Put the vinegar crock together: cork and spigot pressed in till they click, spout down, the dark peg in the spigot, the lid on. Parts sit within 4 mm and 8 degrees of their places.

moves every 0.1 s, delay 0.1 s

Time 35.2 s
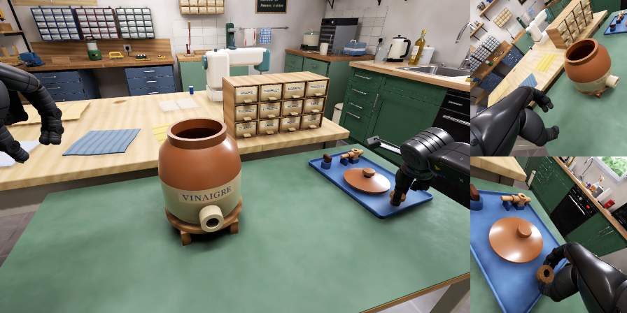C530 R616606380500600500569500573031t515523624i524569625m507569625r490540561l479540555e605552282 L429537325500600500494500400036t515479624i524428625m507427625r490460566l479461559e376532260

R499471498503503504500r500501497l500501498 L511498512503503499500
R497463497505507508500m499493498r500501497l500501498 L513499514503503499500
R490464493507510513500t501515497i499493498l500501498 L515499516504504499500
R479472489508512515500r500501498 L516498518505504499500
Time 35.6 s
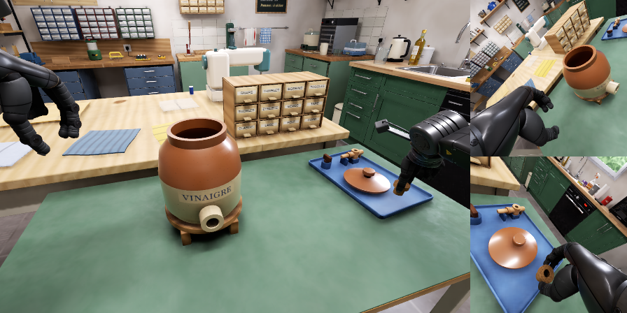C530 R615595379493600504573502569031t515523624i524570625m506569625r490541558l478541552e606548281 L434536331501600504490504401036t515479624i524428625m507427625r490460566l479461559e378532263

R467484484508513516500t501515496l500501499 L517498520505504499500
R457490482508513516500t501516496i499492498r500501499 L517498521505504499500
R452495480508513517500t501517495m500492497r499502499 L517499521505505499500
R450496479509513517500t501517496 L518499521505505499500
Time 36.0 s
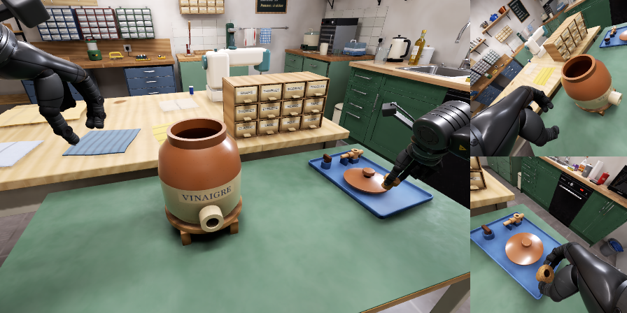C530 R602589375475595518582511556031t515524624i523570625m506569625r490542556l478542551e612545275 L440536339503600510485510402036t515479624i524428625m507427625r490460566l479461559e381531268

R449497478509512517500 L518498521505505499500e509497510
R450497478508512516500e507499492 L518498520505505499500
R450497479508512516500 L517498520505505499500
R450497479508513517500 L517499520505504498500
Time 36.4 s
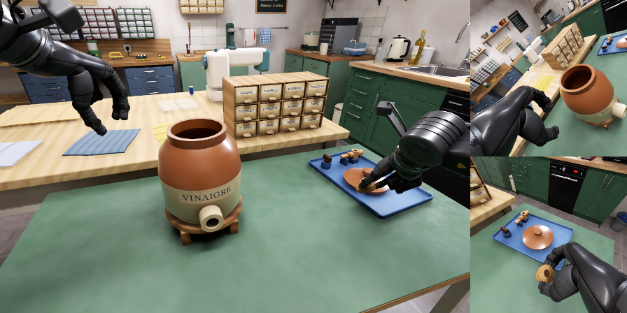C530 R582588367460585534587523544031t515524624i523570625m506569625r489543556l478542551e617545270 L447536347505599515478516404036t515479624i524428625m507427625r490460566l479461559e385530272

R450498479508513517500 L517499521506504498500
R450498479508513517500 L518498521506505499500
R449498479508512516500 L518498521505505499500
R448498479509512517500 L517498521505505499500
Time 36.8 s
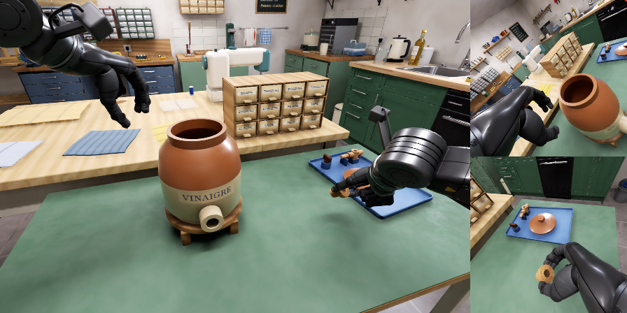C530 R563587361451571551587537533026t515526624i523569625m506566624r489543556l478542551e618546270 L454536356507597521473522407036t515479624i524428625m507427625r490460566l479461559e389531277

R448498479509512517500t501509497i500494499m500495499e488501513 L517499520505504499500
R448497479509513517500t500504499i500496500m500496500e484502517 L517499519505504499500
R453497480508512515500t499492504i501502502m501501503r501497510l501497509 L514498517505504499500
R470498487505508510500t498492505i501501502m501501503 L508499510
